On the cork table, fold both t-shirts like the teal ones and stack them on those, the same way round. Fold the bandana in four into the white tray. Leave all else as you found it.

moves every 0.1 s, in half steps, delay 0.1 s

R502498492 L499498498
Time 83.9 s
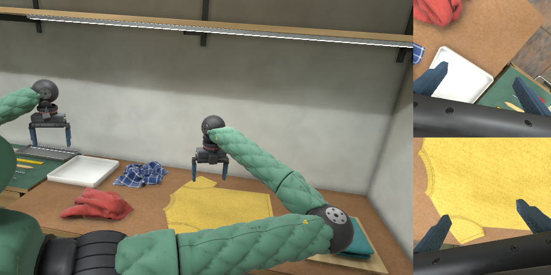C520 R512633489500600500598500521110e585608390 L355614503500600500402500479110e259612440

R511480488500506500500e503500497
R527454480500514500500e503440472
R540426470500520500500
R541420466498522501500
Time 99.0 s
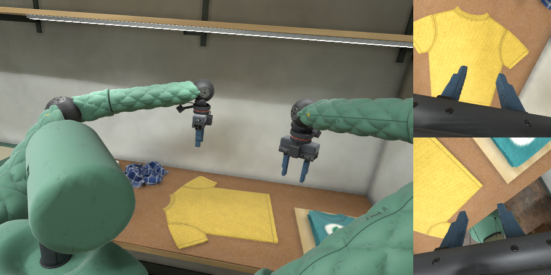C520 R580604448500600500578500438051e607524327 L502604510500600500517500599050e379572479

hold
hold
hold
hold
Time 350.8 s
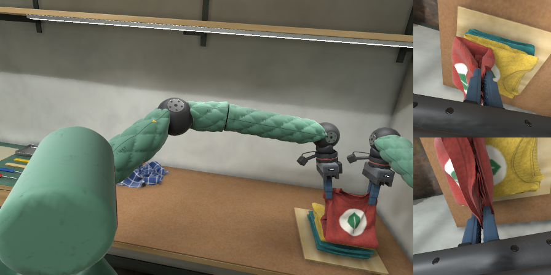C520 R648623449498599484516516597006e628580331 L615624454519596481518515597006e477559453

R500518518494500501500 L500516518493500503500
R500516516492500500500 L500516518494500501500
R500514516492498500500 L498516518494500501500
R500514518494498501500 L497516520493500503500
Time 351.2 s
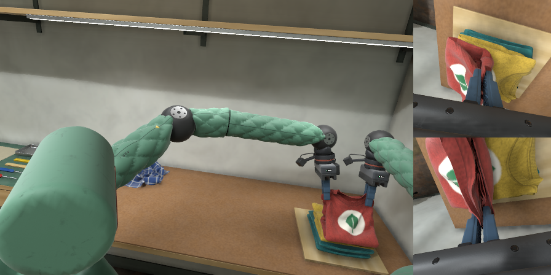C520 R649628453497598479516521596006e626581338 L616628459518596476518520596006e479565454

R499516520494500501500e482514557 L500516518493500503500
R500516518494500501500e482516557 L502518517491500502500
R500516518492500500500e480516561 L500518518492500500500
R500518518492500500500 L497516520494500501500
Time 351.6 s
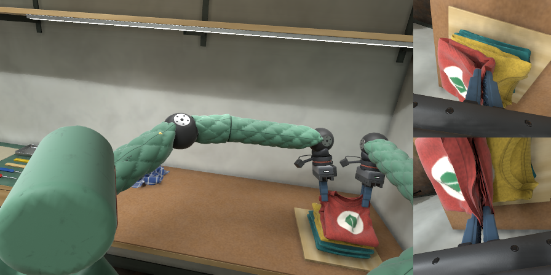C520 R650632457496597474516526595006e624582346 L617632463516594471518526595006e482571455

R497516520494500501500 L497516520494500501500
R500516518494500501500 L500516518493502503500e539572491
R500516518494500501500 L500518518493502503500
R501518521494500501500 L500520518493500503500
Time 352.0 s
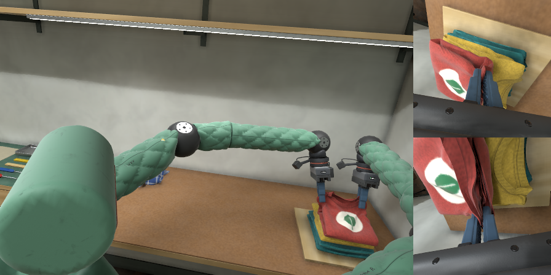C520 R650636461495595469516531594006e621584353 L617636467514593466519531593006e484578456

R499518520494500501500 L499518520494500501500
R500516518494500501500 L500516518496500501500
R500516518494498501500 L497518520495500503500
R500516518494498501500 L498516518493500503500
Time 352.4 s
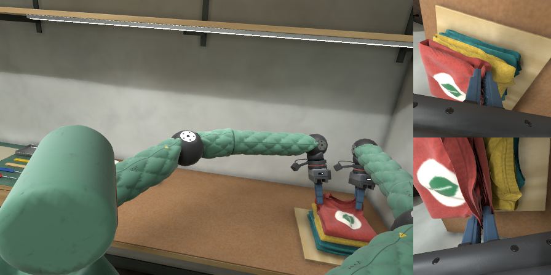C520 R651641466494594465515535592006e618587361 L618641472513592463519535592006e487586456

R499510512496500499500 L497510512
hold
hold
hold
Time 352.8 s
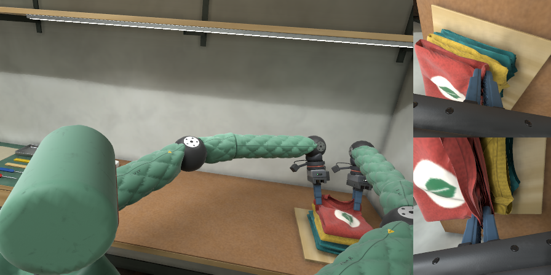C520 R652643468494593463515537592006e615589366 L618643474512591460518537591006e490590454

hold
hold
hold
R496496499
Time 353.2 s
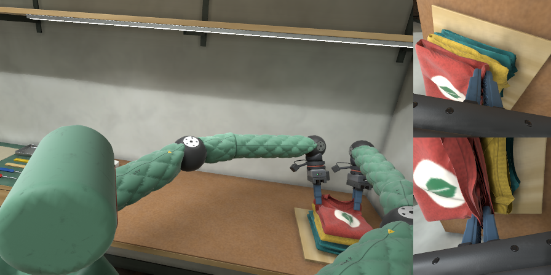C520 R652643468494593463515537592006e615589366 L618643474512591460518537591006e490590454

hold
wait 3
R497500503 L491502502
R496504507 L490504508
hold
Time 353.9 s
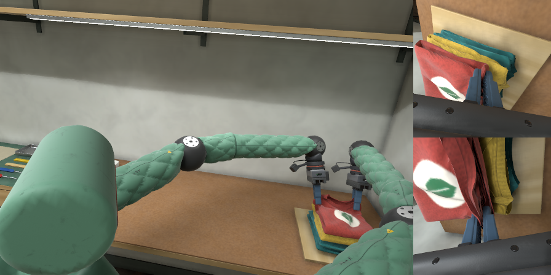C520 R651643469494593463515537592006e615589367 L618644475512591460518537591006e490590455

R498498501 L494500501
hold
hold
hold
R498496500498500500524 L496496501500500500524
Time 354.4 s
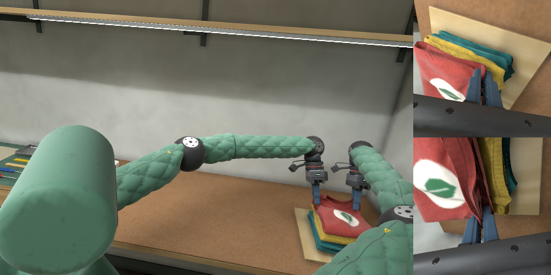C520 R651644470494593463515537592006e614590368 L618644475513591460518537591006e489590455

R498496501
R497498503500500500500 L495498503500500498500
R497496503 L495496505499500496500
R499494514 L497496514499500496500
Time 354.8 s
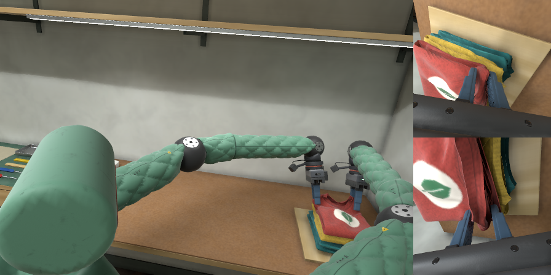C520 R652644470494593463515538591030e613590369 L618644476513591460519537591029e489591455

R500492525 L498494524499498496500
R500492535504500499500 L499490533503498495500
R500484537509500498500 L498484536508498494500
R489470537517500498500e468502542 L489472537516498493500
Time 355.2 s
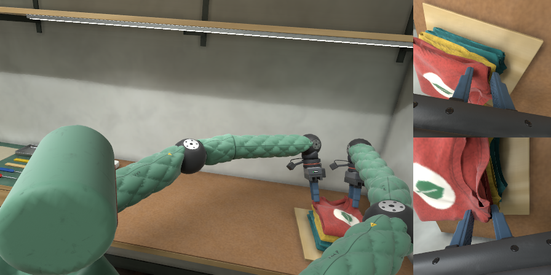C520 R652643476494593464515536592030e609591376 L618643481516590461519536591030e490592455

R480458532524500495500 L482458535525496491500e489472504
R481440518528500494500 L478440522527496490500e475452509
R485430505530500495500 L485428505529496490500e477446501
R489426485530500495500 L488428483527496490500e478444499
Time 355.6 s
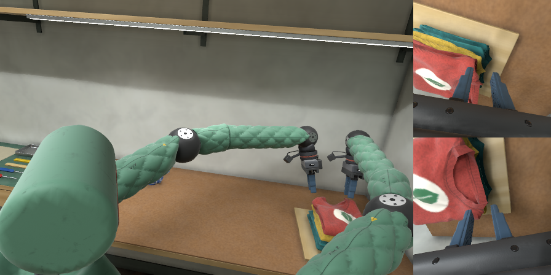C520 R650636483497598478516522596030e610585373 L616636488522594475519521596030e483582458

R489428469528500496500 L487428468525496491500e474440496
R486426454521500499500 L483426459518496492500e475444494
R481430450513500499500 L483430449512498493500
R485456468 L485456466
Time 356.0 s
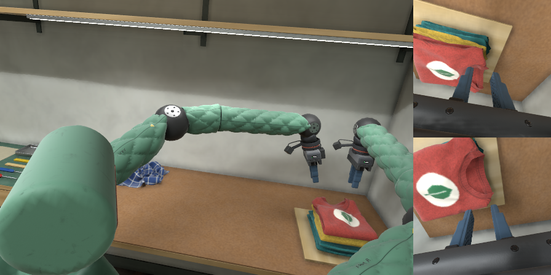C520 R648621477500600498516502599030e619578354 L614621483529595493517502599030e473564459

R493482488
hold
L500500502500500500500
L497494497
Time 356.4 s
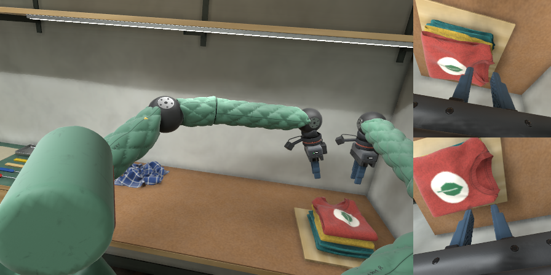C520 R646616473500600500516500599030e620576349 L613616479531595495516500599030e470560459

hold
R495490497
R495492497
R495492497
